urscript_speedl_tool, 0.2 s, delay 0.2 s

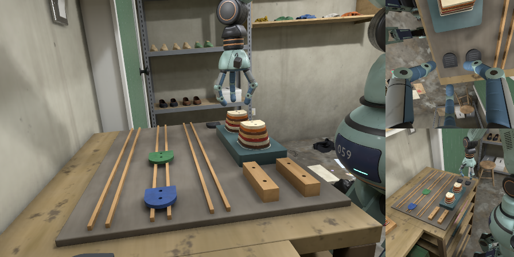R 122 137 764, 0 100 0, -84 0 54, 61, tips 0 -39 147, 33 19 146, -33 19 147. Base. Camera 229, -2 28 96, 100 7 0

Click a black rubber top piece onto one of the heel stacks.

speedl(in_tool([-0.002, -0.001, 0.108, 0.00, 0.00, 0.00]), a=5)
rq_move(155)
set_thumb([0.000, -0.025, 0.009])
set_index([0.038, 0.017, 0.008])
set_middle([-0.038, 0.026, 0.009])
set_base([0.000, 0.000, 0.00])
